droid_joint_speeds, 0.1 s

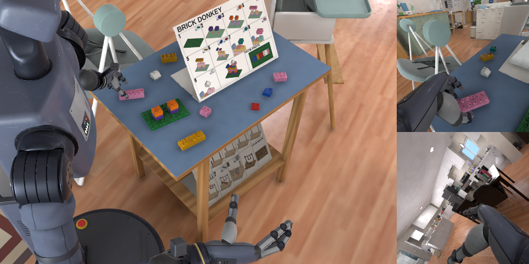R joints -4 24 31 131 65 -49 73, 495 -319 1154, 60 80 7, 80 -60 -5, 96, tips 15 -12 123, 21 106 124, 4 106 125, -13 107 122, -28 104 102. L joints -65 17 20 126 -24 -47 129, 173 476 764, 51 3 -86, 5 -100 0, 37, tips 15 -11 124, 15 -82 126, 6 -43 74, -10 -40 66, -21 -39 59. Torso joints 717. Base. Camera 330 -738 1936, 6 63 -77, 99 -11 -1

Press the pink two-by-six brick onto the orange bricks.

[0.01, 0.00, -0.01, 0.00, -0.01, 0.00, 0.01, 0.00, 0.000, 0.000, 0.000, 0.000, 0.000, 0.000, 0.000, 0.000, 0.000, 0.000, 0.000, 0.000, 0.000, 0.000, 0.000, 0.09, 0.01, -0.04, -0.07, -0.01, -0.01, -0.01, 0.63, -0.001, -0.012, 0.000, 0.000, 0.000, 0.000, 0.000, 0.000, 0.000, 0.000, 0.000, 0.000, 0.000, 0.000, 0.000, -0.001, 0.000, 0.000, 0.00]
